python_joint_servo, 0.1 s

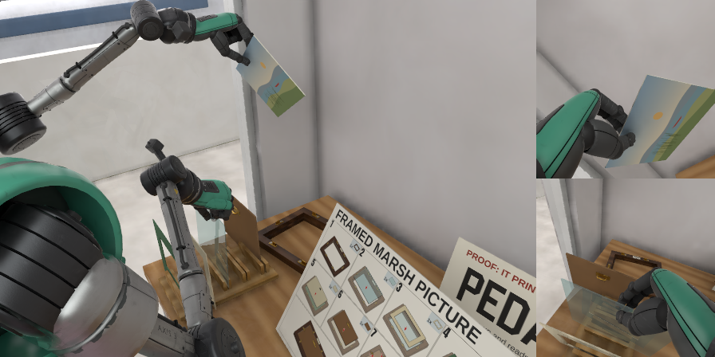R joints 26 12 -38 112 -4 -91 78, 499 -28 195, 22 35 -91, 86 -51 1, 0, tips 15 41 124, 23 54 125, 6 52 125, -10 40 63, -21 39 56. L joints 83 13 -53 73 44 -54 22, 663 -62 504, 49 -27 -83, -70 44 -56, 0, tips 15 -39 124, 23 -52 126, 5 -50 125, -10 -43 56, -22 -42 51. Torso joints 385. Base. Camera -153 -583 714, 76 46 -46, 48 -87 -8
right.servo_j([0.447, 0.214, -0.671, 1.954, -0.068, -1.585, 1.366])
right.gripper.move(0.000)
right.move_thumb(0.015, 0.041, 0.124)
right.move_index(0.023, 0.054, 0.125)
right.move_middle(0.006, 0.052, 0.125)
right.move_ring(-0.010, 0.040, 0.063)
right.move_little(-0.021, 0.039, 0.056)
left.servo_j([1.453, 0.221, -0.929, 1.280, 0.770, -0.934, 0.388])
left.gripper.move(0.000)
left.move_thumb(0.015, -0.039, 0.124)
left.move_index(0.023, -0.052, 0.126)
left.move_middle(0.005, -0.050, 0.125)
left.move_ring(-0.010, -0.043, 0.056)
left.move_little(-0.022, -0.042, 0.051)
torso.move(0.385)
base.move(0.000, 0.000, 0.000)

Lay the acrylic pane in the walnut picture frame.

right.servo_j([0.511, 0.220, -0.633, 2.032, -0.042, -1.642, 1.307])
right.move_thumb(0.017, 0.056, 0.118)
right.move_index(0.022, 0.046, 0.122)
right.move_middle(0.005, 0.043, 0.120)
right.move_ring(-0.010, 0.040, 0.061)
right.move_little(-0.020, 0.039, 0.055)
left.servo_j([1.453, 0.221, -0.929, 1.281, 0.768, -0.935, 0.390])
left.move_thumb(0.016, -0.054, 0.118)
left.move_index(0.022, -0.045, 0.123)
left.move_middle(0.006, -0.042, 0.120)
left.move_ring(-0.011, -0.042, 0.056)
left.move_little(-0.021, -0.041, 0.052)
